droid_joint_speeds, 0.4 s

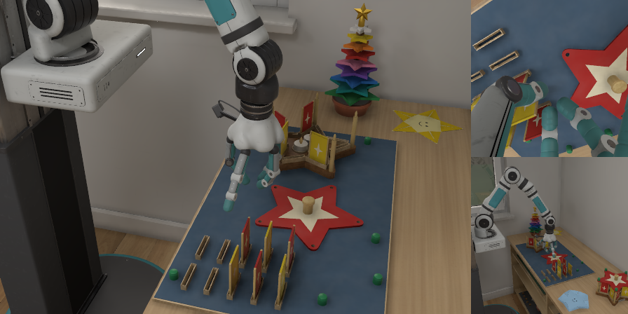R joints 14 28 119 1 33 -22, 496 -110 911, 0 1 -100, 99 13 0, 16, tips 0 -16 147, 113 -36 129, 10 13 147, -9 13 147, -113 -37 129. Torso joints 725. Base. Camera 691 -1012 1561, -21 81 -54, 97 25 0

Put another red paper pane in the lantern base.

[0.32, 0.23, -0.19, -0.01, -0.04, 0.00, 0.90, 0.000, 0.000, 0.000, 0.000, 0.000, 0.000, 0.000, 0.000, 0.000, 0.000, 0.000, 0.000, 0.000, 0.000, 0.000, 0.000, 0.000, 0.000, 0.000]
